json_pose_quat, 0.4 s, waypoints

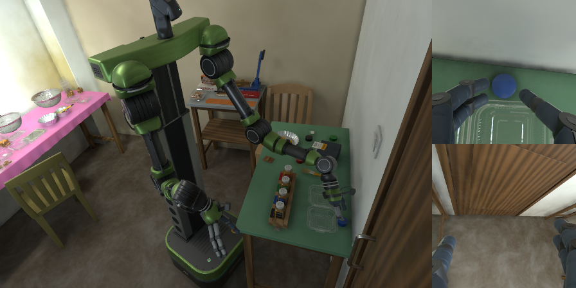R 525 -300 241, 69 -13 -72, 27 -87 41, 126, tips 0 -75 146, 12 74 147, -12 74 147. L 757 177 67, 37 14 -92, 37 -93 0, 39, tips 0 29 145, 12 -28 147, -12 -28 147. Base. Camera 918 -687 1091, -57 56 -61, 76 64 -11
{"right": {"position": [0.525, -0.300, 0.241], "rotation": [0.149, 0.903, 0.207, 0.345], "gripper": 0.126, "thumb": [0.000, -0.075, 0.146], "index": [0.012, 0.074, 0.147], "middle": [-0.012, 0.074, 0.147]}, "left": {"position": [0.757, 0.177, 0.067], "rotation": [0.036, -0.962, -0.185, -0.200], "gripper": 0.039, "thumb": [0.000, 0.029, 0.145], "index": [0.012, -0.028, 0.147], "middle": [-0.012, -0.028, 0.147]}, "base": [0.000, 0.000, 0.000]}

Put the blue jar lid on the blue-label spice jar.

{"left": {"position": [0.763, 0.176, 0.066], "rotation": [0.036, -0.962, -0.175, -0.204], "middle": [-0.012, -0.027, 0.147]}}
